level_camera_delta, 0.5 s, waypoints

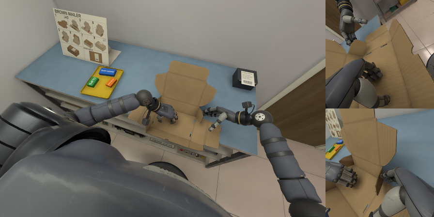R 224 589 273, -81 53 -25, -9 31 95, 96, tips 15 -12 123, 20 106 124, 4 106 125, -12 107 122, -28 104 102. L 20 648 292, -1 100 0, -100 -1 8, 46, tips 16 -16 125, 21 -76 125, 4 -78 125, -12 -79 122, -27 -81 109. Base. Head 26 60. Camera 1465, 0 87 50, 100 0 0

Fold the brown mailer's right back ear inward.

R436503516531491509500t500500500i502499500r500500500l500500500 L498508499499500501504t499501500i500494501m500498501r500500500l500500500 B500500500 E500497
